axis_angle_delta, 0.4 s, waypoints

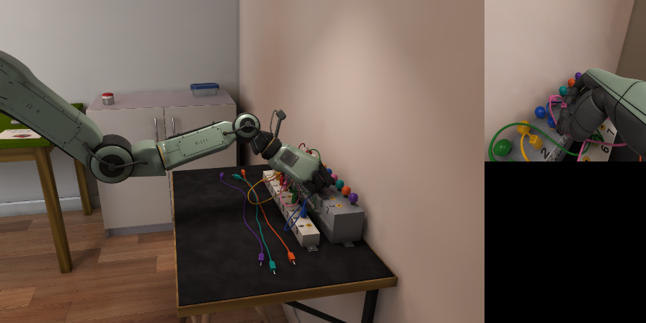R 890 -38 90, 65 20 -73, 31 -95 2, 0, tips 23 42 128, 24 68 131, 8 54 76, -14 52 67. Base. Camera 443 -872 529, 24 90 -38, 97 -25 0

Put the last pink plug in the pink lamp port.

position: 0.1 0.0 0.1; rotation: 0.01 0.99 -0.15 0.8; gripper: 0.9; thumb: -0.1 -0.7 0.1; index: -0.1 1.0 0.0; middle: -0.1 -0.2 1.2; ring: 0.0 -0.3 1.2
base: 0.0 0.0 0.0
